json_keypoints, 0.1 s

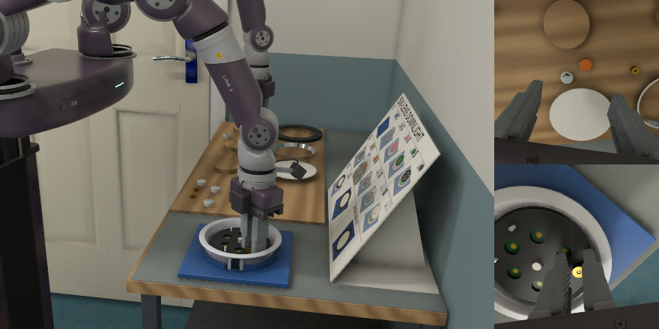R 497 -76 49, 0 0 -100, 83 -55 -1, 17. L 370 377 140, 1 -1 -100, 18 98 -1, 72. Base. Camera 718 -951 553, -25 90 -36, 96 28 4
{"right": {"points": [497.7, -76.8, 169.4, 481.7, -66.0, 49.5, 512.6, -86.4, 49.3]}, "left": {"points": [369.8, 378.3, 260.0, 378.9, 422.6, 139.6, 361.9, 331.7, 140.4]}, "base": [0.0, 0.0, 0.000]}

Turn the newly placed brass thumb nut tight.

{"right": {"points": [492.7, -75.4, 169.6, 473.9, -72.1, 49.6, 510.7, -76.6, 49.5]}, "left": {"points": [369.6, 378.3, 260.0, 378.7, 422.8, 139.7, 361.7, 331.9, 140.4]}}
